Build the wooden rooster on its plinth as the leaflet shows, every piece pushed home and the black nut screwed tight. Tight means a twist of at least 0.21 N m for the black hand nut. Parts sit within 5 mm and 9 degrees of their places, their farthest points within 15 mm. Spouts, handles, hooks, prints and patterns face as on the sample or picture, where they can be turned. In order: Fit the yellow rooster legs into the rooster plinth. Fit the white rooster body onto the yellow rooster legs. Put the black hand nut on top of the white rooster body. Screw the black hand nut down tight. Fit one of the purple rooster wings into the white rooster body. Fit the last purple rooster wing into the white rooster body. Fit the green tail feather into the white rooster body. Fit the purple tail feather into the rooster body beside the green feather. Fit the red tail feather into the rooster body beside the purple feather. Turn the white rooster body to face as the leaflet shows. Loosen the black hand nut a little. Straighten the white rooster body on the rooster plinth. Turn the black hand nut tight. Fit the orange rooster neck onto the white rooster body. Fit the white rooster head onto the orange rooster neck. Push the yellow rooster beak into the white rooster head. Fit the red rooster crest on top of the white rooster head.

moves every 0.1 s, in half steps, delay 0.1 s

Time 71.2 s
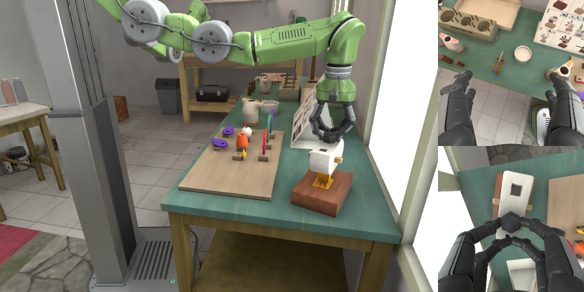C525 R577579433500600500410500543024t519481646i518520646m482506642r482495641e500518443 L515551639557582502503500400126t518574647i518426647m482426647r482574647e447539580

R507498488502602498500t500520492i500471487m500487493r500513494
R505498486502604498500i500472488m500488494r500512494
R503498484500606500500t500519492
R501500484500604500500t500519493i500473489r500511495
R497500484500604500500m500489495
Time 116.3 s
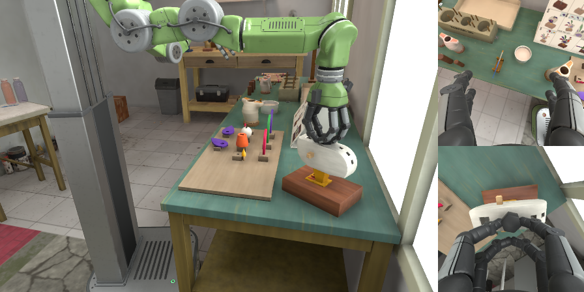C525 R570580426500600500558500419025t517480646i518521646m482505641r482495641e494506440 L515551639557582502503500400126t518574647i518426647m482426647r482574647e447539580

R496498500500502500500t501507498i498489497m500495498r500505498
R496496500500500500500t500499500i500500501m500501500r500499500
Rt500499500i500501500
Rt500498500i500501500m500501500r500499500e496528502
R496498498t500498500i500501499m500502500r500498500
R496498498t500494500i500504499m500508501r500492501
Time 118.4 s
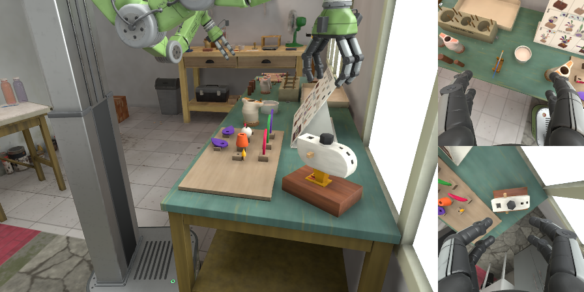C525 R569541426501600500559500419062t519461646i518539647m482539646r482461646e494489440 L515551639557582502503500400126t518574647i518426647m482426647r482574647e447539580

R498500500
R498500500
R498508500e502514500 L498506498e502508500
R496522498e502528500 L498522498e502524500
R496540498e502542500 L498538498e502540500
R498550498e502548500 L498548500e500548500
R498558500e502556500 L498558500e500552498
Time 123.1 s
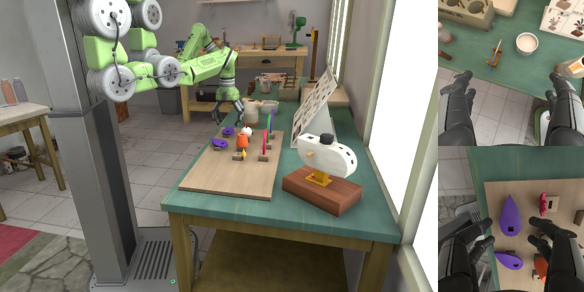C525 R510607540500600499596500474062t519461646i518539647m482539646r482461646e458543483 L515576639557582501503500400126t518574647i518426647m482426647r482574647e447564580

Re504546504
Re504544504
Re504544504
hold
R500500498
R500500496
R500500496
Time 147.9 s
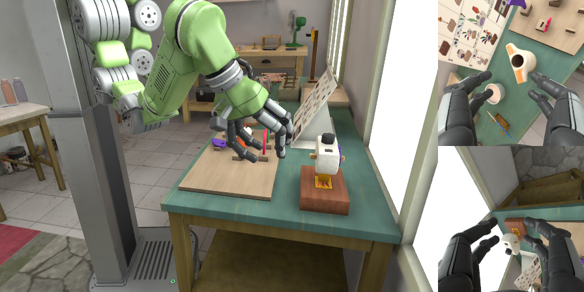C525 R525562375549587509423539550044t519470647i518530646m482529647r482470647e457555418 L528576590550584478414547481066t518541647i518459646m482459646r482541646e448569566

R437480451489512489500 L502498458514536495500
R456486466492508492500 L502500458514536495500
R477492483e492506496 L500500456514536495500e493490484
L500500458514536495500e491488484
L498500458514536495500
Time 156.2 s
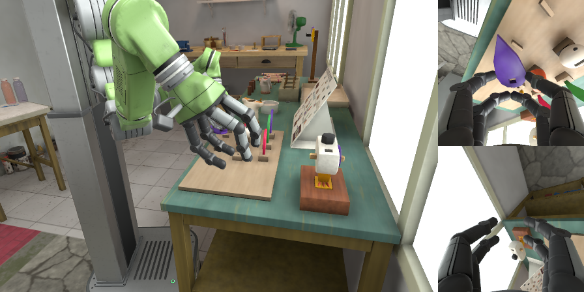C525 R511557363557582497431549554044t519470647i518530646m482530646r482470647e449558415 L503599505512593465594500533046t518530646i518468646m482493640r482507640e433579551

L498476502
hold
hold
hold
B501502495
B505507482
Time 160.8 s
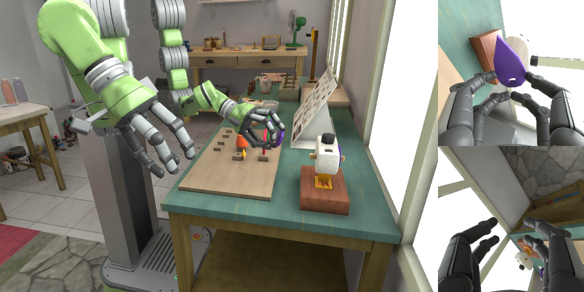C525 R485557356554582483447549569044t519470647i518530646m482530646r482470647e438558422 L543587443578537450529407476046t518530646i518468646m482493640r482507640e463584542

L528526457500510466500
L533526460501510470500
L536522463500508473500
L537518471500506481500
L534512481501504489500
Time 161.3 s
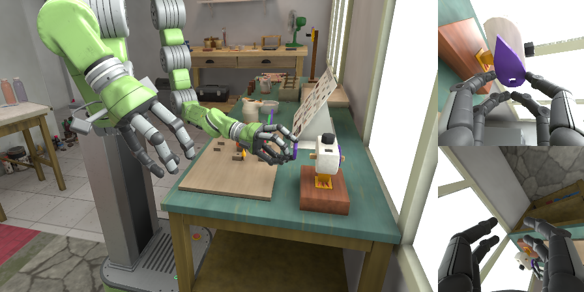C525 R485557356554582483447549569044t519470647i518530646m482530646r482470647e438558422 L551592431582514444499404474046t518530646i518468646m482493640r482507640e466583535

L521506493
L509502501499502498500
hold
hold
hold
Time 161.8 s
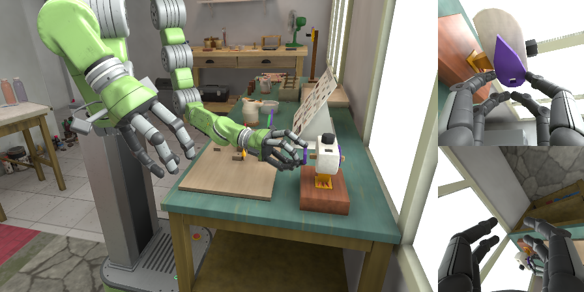C525 R485557356554582483447549569044t519470647i518530646m482530646r482470647e438558422 L556594428581510442493404473046t518530646i518468646m482493640r482507640e469581532

hold
L507498502498500501500
L513498500497500503500
L515498500
L512498498498500501500
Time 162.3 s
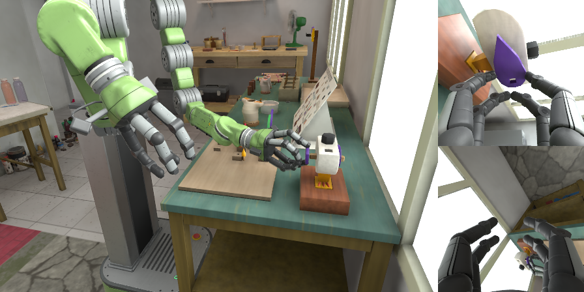C525 R485557356554582483447549569044t519470647i518530646m482530646r482470647e438558422 L558594427581510442494403475046t518530646i518468647m482493640r482507640e470581532

hold
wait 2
Lt500485496i500523494m500501500r500499500
Lt500495499i500508499
Lt500501500i500499500m500499500r500501500
Lt500501500m500499500r500501500
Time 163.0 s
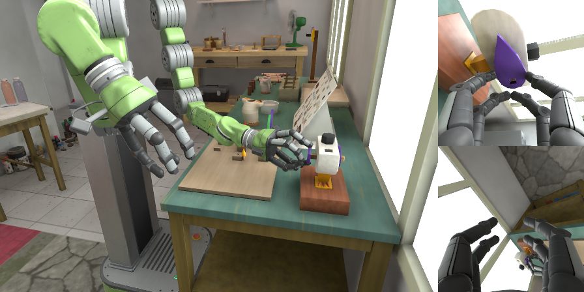C525 R485557356554582483447549569044t519470647i518530646m482530646r482470647e438558422 L559594427581510442494403475046t518530647i518468647m482493640r482507640e471580531

Lt500501500i500498500m500498500r500502500
Lt500502500i500498500m500497500r500503500
Lt500505500i500494500m500491502r500509502
Lt500512500i500489500m500476505r500524505
Lt500510500i500491500m500474506r500527506
Lt500504500i500496500m500478504r500522504
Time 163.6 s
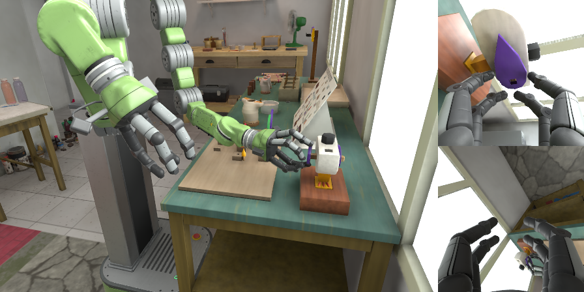C525 R485557356554582483447549569044t519470647i518530646m482530646r482470647e438558422 L559594427581510442494403475060t518538647i518462647m482483642r482516642e471580531

Lt500498500i500501500m500487502r500513502
Li500503500
Lr500503500
Lr500502500
L497498503m500499500
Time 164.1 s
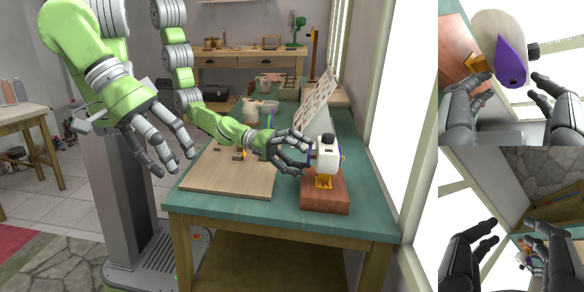C525 R485557356554582483447549569044t519470647i518530646m482530646r482470647e438558422 L559594427581510442494403475066t518541647i518459647m482461647r482539647e471580531

L489496510
L480496517
L468494525
L462494527t500503500i500497500m500497500r500503500
L464494526t500508500i500492500m500491500r500509500
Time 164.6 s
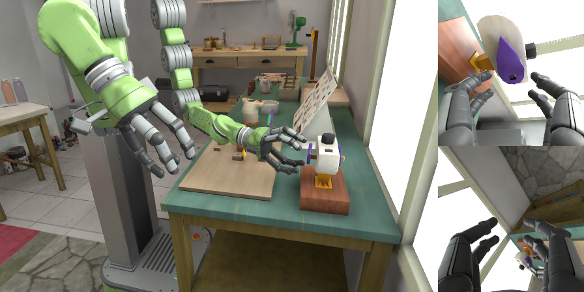C525 R485557356554582483447549569044t519470647i518530646m482530646r482470647e438558422 L554593430581510442494403475065t518541647i518459647m482460647r482540647e468582534

L473494519t500513500i500486500m500486500r500514500
L485496513t500514500i500486500m500485500r500514500
hold
hold
hold
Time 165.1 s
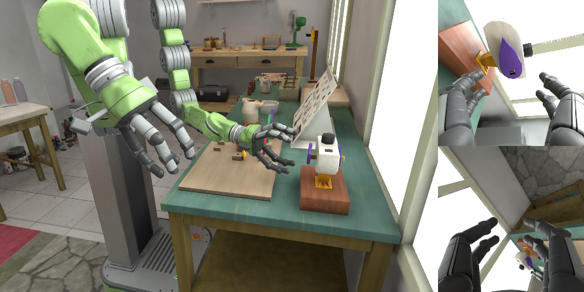C525 R485557356554582483447549569044t519470647i518530646m482530646r482470647e438558422 L550593434581510442494403475097t518557647i518444647m482444647r482556647e465584539

hold
B500499500
Li500499500 B500493500
Lr500501500 B500483500
B500476500
B500480499
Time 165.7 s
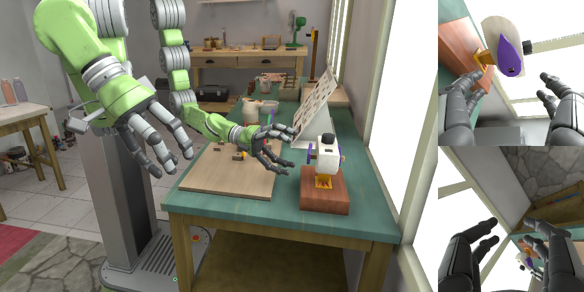C525 R484557353554582483447549569044t519470647i518530646m482530646r482470647e437558419 L549593431581510442494403475098t518557647i518443647m482443647r482557647e464584536

hold
B500498500
B500500500
B500499500
B500498500
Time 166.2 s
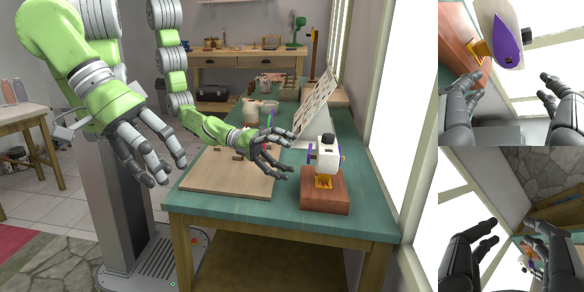C525 R483557349554582483447549569044t519470647i518530646m482530646r482470647e436558414 L548593426581510442494403475099t518557647i518443647m482443647r482557647e462584531

B500495500
B500493500
B500493500
B500493500
B500492500
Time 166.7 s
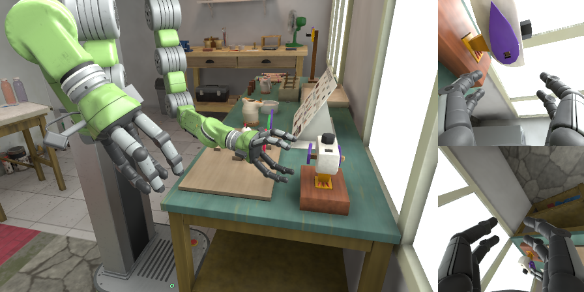C525 R481558344554582483447549570044t519470647i518530646m482530646r482470647e435558411 L547593422581510442494403475099t518557647i518443647m482443647r482557647e462584529

B500492500
B500491500
B500490499
B500490499
B500490500
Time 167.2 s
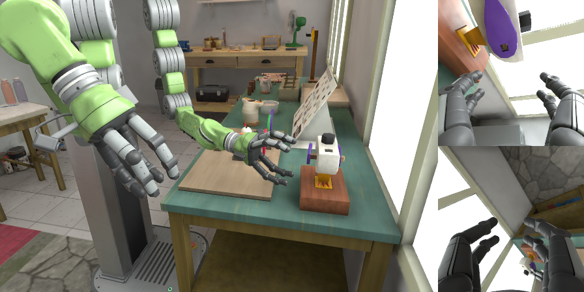C525 R480557340554582483447549569044t519470647i518530646m482530646r482470647e434558407 L546593418581510442494403475099t518557647i518443647m482443647r482557647e461584524

B500489500
L499498504 B500489500
B500489500
B500489500
B500488500
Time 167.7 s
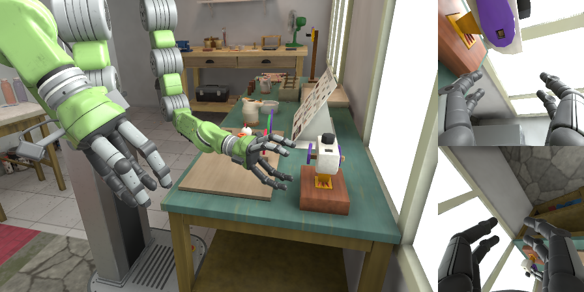C525 R479557335554582483447549569044t519470647i518530646m482530646r482470647e432558402 L544593413581510442494403475099t518557647i518443647m482443647r482557647e459584519

B501489499
B501489500
B500490500
B500490500
B500490499
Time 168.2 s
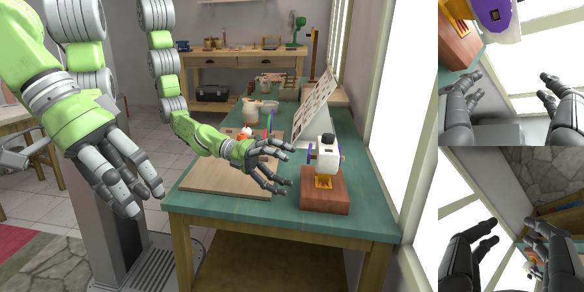C525 R477557329554582483447549569044t519470647i518530646m482530646r482470647e431558396 L543593407580510442494403475099t518557647i518443647m482443647r482557647e458584513

B500490500
B500491500
B500492500
B500493499
B500494500
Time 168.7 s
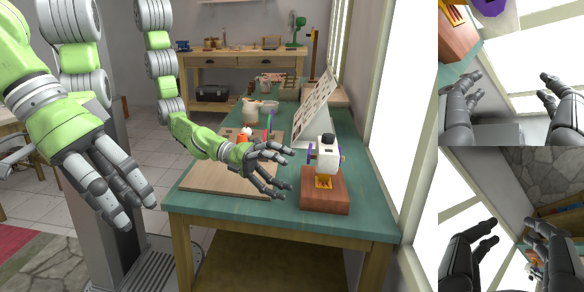C525 R476557325554582483447549570044t519470647i518530646m482530646r482470647e429558391 L541593402580510441494403475099t518557647i518443647m482443647r482557647e457584509

B500495500
B500495500
B500496500
B500497500
hold
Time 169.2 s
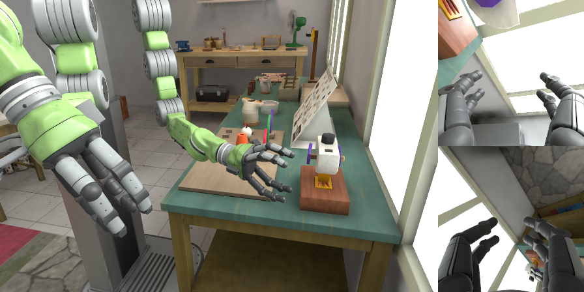C525 R475557322554582483447549569044t519470647i518530646m482530646r482470647e429558389 L540593400580510441494403475099t518557647i518443647m482443647r482557647e456584506

B500499500
hold
hold
hold
hold
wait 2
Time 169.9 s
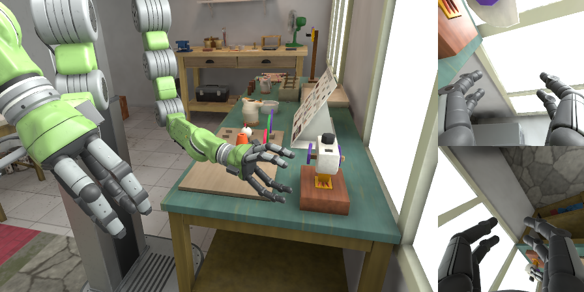C525 R475557322554582483447549569044t519470647i518530646m482530646r482470647e428558388 L540593399580510441494403475099t518557647i518443647m482443647r482557647e456584505

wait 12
L504496507500498506500
L511492513501498515500
L518486522501498523500
L523484526502498531500
L526482529503498535500
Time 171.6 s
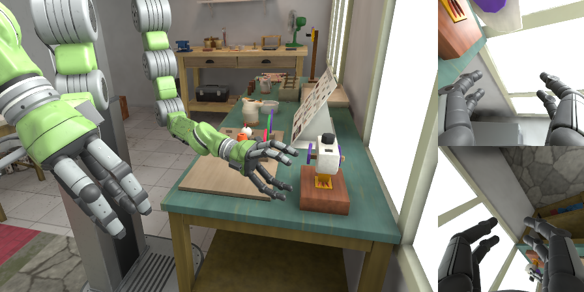C525 R475557322554582483447549569044t519470647i518530646m482530646r482470647e428558388 L543592402580518442503403475099t518557647i518443647m482443647r482557647e456584506

L526480529504498537500
L526482529502496539500
L526482529502496539500
L526482529502498539500
L526482529502498539500
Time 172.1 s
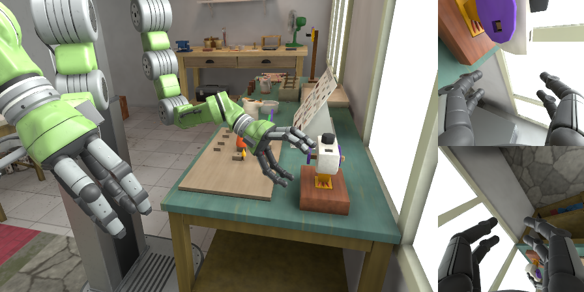C525 R475557322554582483447549569044t519470647i518530646m482530646r482470647e428558388 L550588409571544445535410473099t518557647i518443647m482443647r482557647e461581504

L528482529502498539500
L528482529504496539500
L528480529504496539500
L529482531504496539500
L529484531502498539500
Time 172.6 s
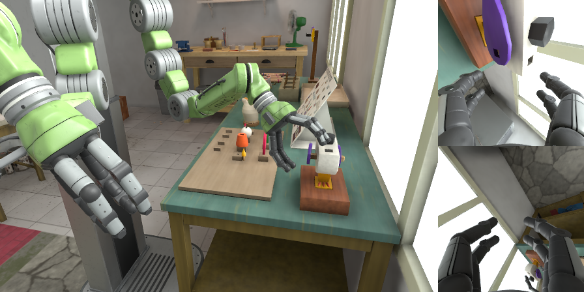C525 R475557322554582483447549569044t519470647i518530646m482530646r482470647e428558388 L557585416553567448564428472099t518557647i518443647m482443647r482557647e474575498

L529484531502498539500
L529482531504498537500
L529482531504496537500
L529482531504496539500
L531484530502498539500
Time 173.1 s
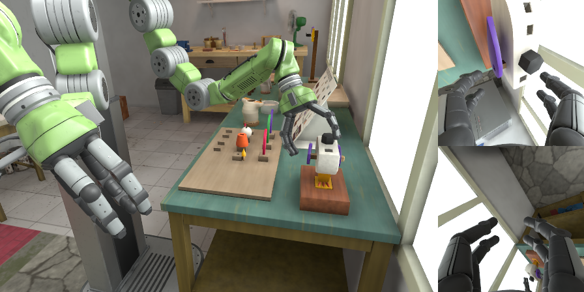C525 R475557322554582483447549569044t519470647i518530646m482530646r482470647e428558388 L564581423529582451585454473099t518557647i518443647m482443647r482557647e490564494

L531486530502498537500
L528490529504496537500
L527494525504496537500
L524498522503498535500
L516508511502498525500
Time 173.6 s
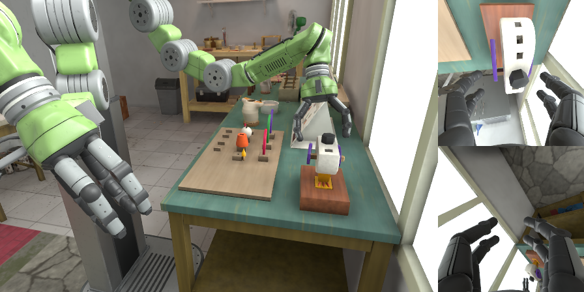C525 R475557322554582483447549569044t519470647i518530646m482530646r482470647e428558388 L571579430500589454596487475099t518557647i518443647m482443647r482557647e506548493

L507518502501498515500
L499514498
hold
L497498503500500500500
hold
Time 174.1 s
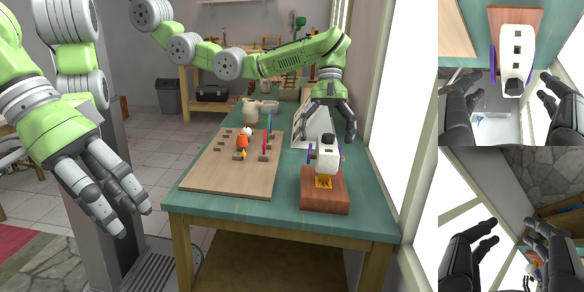C525 R475557322554582483447549569044t519470647i518530646m482530646r482470647e428558388 L573581431489588454597500476099t518557647i518443647m482443647r482557647e512541493

L499500503
L498502501
L497510497
L495520491
L493532484
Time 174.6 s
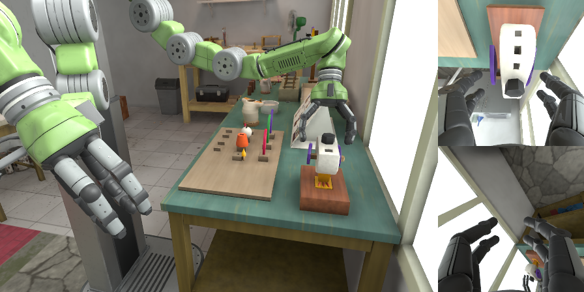C525 R475557322554582483447549569044t519470647i518530646m482530646r482470647e428558388 L573582431488588454597500475099t518557647i518443647m482443647r482557647e512541493

L491538480
L494534483
L496528487
L496516493
hold
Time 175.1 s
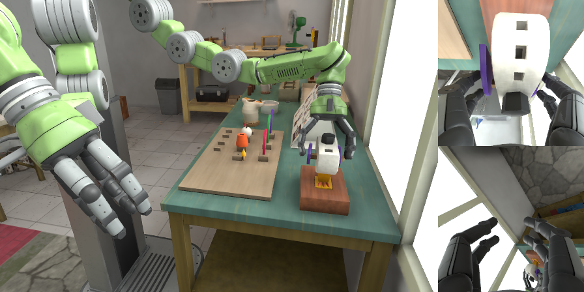C525 R475557322554582483447549569044t519470647i518530646m482530646r482470647e428558388 L572591426488588455597501475099t518557647i518443647m482443647r482557647e511542490

hold
Lt500497500i500502500m500502500r500498500
Lt500491500i500507500m500508500r500493500
Lt500488500i500511500m500511500r500489500
Li500511500m500512500r500489500
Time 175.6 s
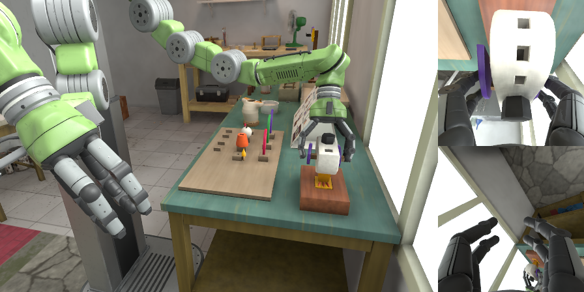C525 R475557322554582483447549569044t519470647i518530646m482530646r482470647e428558388 L572592425488588454597500475090t518552647i518446647m482447647r482554647e511542490

Lt500494500i500511500m500499500r500489500
Lt500503500i500499500m500498500r500489500
Lt500506500i500501500m500502500r500499500
Lt500491500i500521498m500526498r500479497
Lt500473496i500544490m500547490r500458489
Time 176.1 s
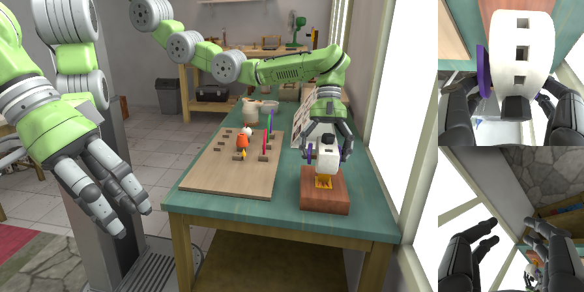C525 R475557322554582483447549569044t519470647i518530646m482530646r482470647e428558388 L572592425488588454597500475082t518550647i518452647m482448647r482545647e511542490

Lt500461491i500556480m500558481r500445479
Li500544483m500543484r500448479
Li500543483
Lt500471493i500541485m500541486r500451481
Lt500473494i500540486m500539487r500454483
Lt500474494i500538487m500538488r500456484
Lt500475495i500537488m500537489r500455484
Lt500476495m500536489r500456485
L499496504i500536488
L501496504
L505496503
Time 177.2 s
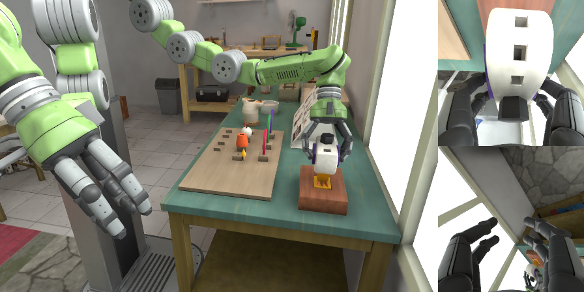C525 R475557322554582483447549569044t519470647i518530646m482530646r482470647e428558388 L572592425488588454597500475060t518540647i518464646m482463646r482539646e511542490

L507496502
L507496502
Lt500477495m500536489r500458485
L503496501
L501496502499500498500
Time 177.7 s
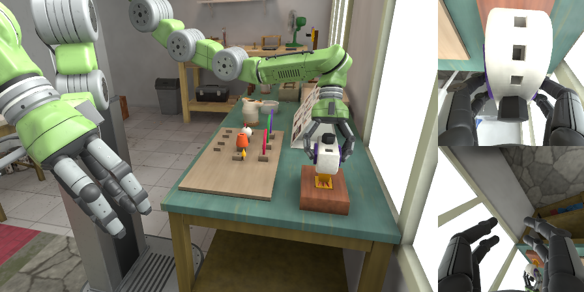C525 R475557322554582483447549569044t519470647i518530646m482530646r482470647e428558388 L573592425488588454597501475060t518540647i518464646m482463646r482539646e512540490

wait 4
L499494503
hold
hold
Lt500488499i500519497m500519497r500477496
Lt499500500i500501500m500501500r500499500
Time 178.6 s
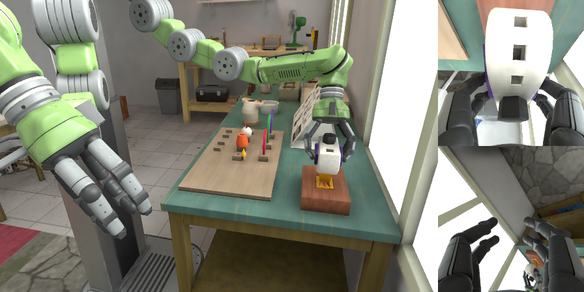C525 R475557322554582483447549569044t519470647i518530646m482530646r482470647e428558388 L574592425488588454597500476060t518540647i518464646m482463646r482539646e512540490

Lt500501500i500499500m500499500r500501500
L497494503t500501500i500499500m500499500r500501500
Lt500502500i500499500m500499500r500501500
Lt500503500i500498500m500498500r500502500
Lt500509500i500489500m500490500r500508500
Lt500507500r500509500
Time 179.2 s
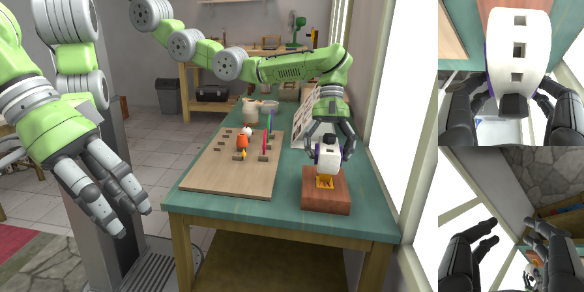C525 R475557322554582483447549569044t519470647i518530646m482530646r482470647e428558388 L574592425489588454597500475066t518544647i518461647m482460646r482542647e512540490

Lt500503500i500492500r500506500
Lm500497500
hold
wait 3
L499490509
L501474516
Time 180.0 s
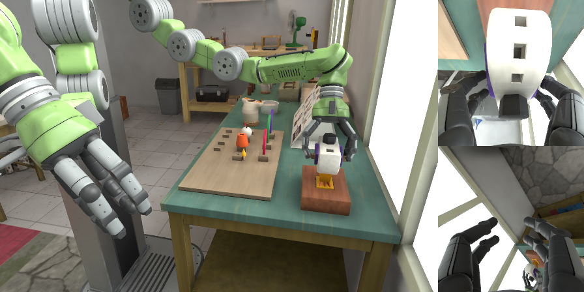C525 R475557322554582483447549569044t519470647i518530646m482530646r482470647e428558388 L574592425489588454597500475082t518549647i518451647m482451647r482549647e512540490

L504454526500498500500
L504442532
L500444538501490502500
L493456542500478506500
L488470542501470510500t500494500i500505500m500506500r500495500
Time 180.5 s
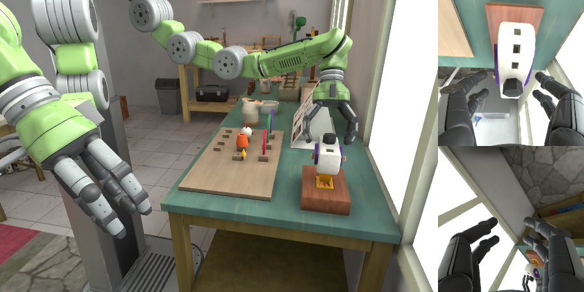C525 R475557322554582483447549569044t519470647i518530646m482530646r482470647e428558388 L575581431490588454598500479082t518549647i518451647m482451647r482549647e512540493

L487480538502466512500t500488500i500511500m500511500r500490500e485524520
L486484536502464512500t500488500i500512500m500512500r500489500e483526518
L485488537504464511500t500491500i500512500m500512500r500488500e482526516
L485488537503464510500t500490500i500512500m500512500r500488500e482522516
L485490537501464510500t500488500i500512500m500512500r500488500e482518516
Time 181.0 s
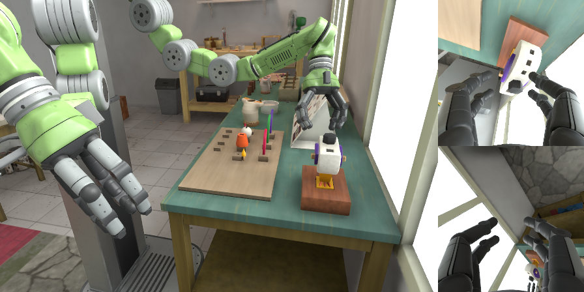C525 R475557322554582483447549569044t519470647i518530646m482530646r482470647e428558388 L572575440497588454599509509058t518537647i518463647m482462647r482539647e508547498

L486488536501464510500t500489500i500511500m500511500r500488500
L486490536502464512500t500491498i500514497m500514497r500486497
L485492537504464511500t500498500i500502500m500502500r500498500
L486490536503464510500t500496499i500505499m500505499r500494499
L486490536501464510500t500500501i500498501m500498501r500501501
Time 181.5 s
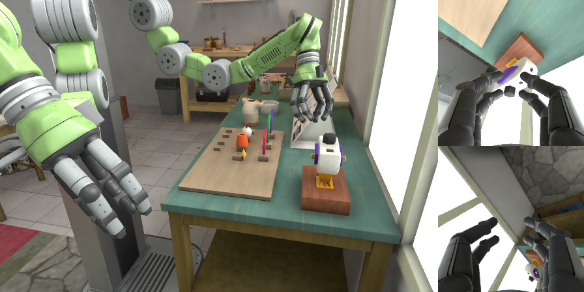C525 R475557322554582483447549569044t519470647i518530646m482530646r482470647e428558388 L569573449504589455589517542027t518522646i518479645m482479645r482522646e502551503

L486492536502464512500
L484492535502464512500
L486492536503462510500t500501500
L486494536503462510500r500501500
L486494536503464510500
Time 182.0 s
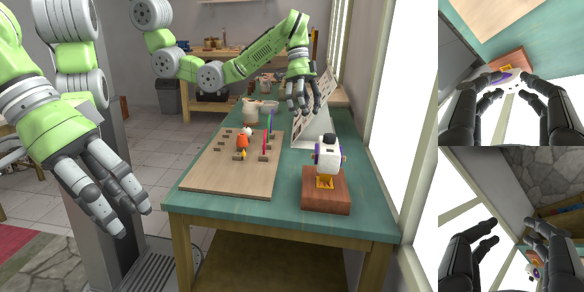C525 R475557322554582483447549569044t519470647i518530646m482530646r482470647e428558388 L566571458510591459569523569029t518523647i518478646m482478646r482522646e496553507

L486494536501464510500
L486496534501464510500
L486498534504464511500
L486498536504464511500
L486498536501464510500
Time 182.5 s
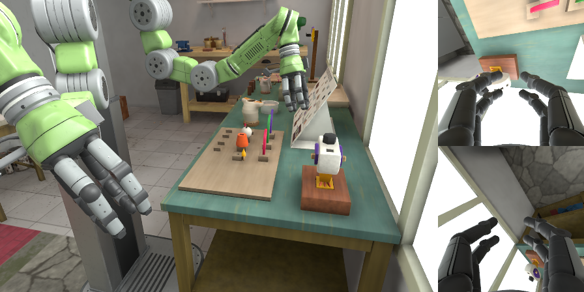C525 R475557322554582483447549569044t519470647i518530646m482530646r482470647e428558388 L562570467515593466540526588029t518523647i518478646m482478646r482523646e491553510

L486498536501464510500
L486500536503464510500
L486502536503464510500
L486504534503464510500
L486504534502462512500
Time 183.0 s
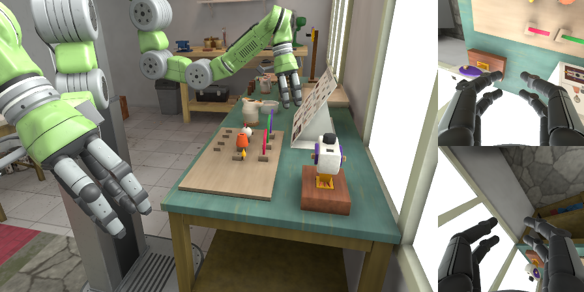C525 R475557322554582483447549569044t519470647i518530646m482530646r482470647e428558388 L559570476517595473507526596029t518523647i518478646m482478646r482523646e486551513

L486504536502462512500
L486506536503464510500
L488506535503464510500
L488508535501464510500
L486510536501464510500
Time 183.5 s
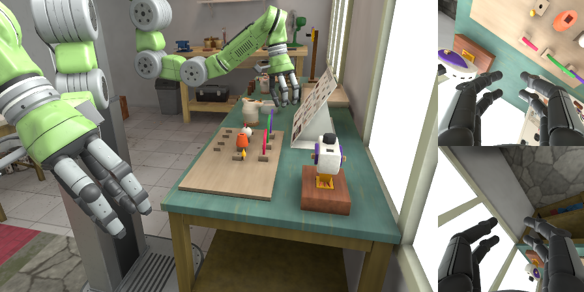C525 R475557322554582483447549569044t519470647i518530646m482530646r482470647e428558388 L556572485516597480472524593029t518523647i518478646m482478646r482523646e482549515

L486510536503464510500
L486510536503462510500
L486512536503462510500
L486516536501464510500
L488516535501464510500
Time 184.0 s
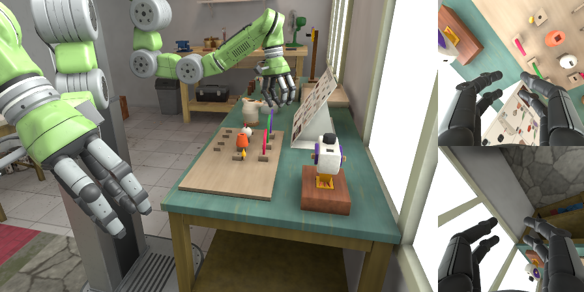C525 R475557322554582483447549569044t519470647i518530646m482530646r482470647e428558388 L553575494513598487441518579029t518523647i518478646m482478646r482523646e478547518

L490512528502472508500
L494506515501486504500
L497500505501496502500
hold
hold
